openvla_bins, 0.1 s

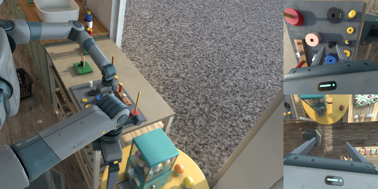R -117 230 749, -16 72 67, 33 68 -66, 128. L -232 52 1513, -16 72 67, -75 35 -56, 47. Base. Camera 1168, 16 -73 -67

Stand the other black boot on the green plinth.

128 128 128 128 128 128 255 128 129 129 128 128 128 93 128 128 128
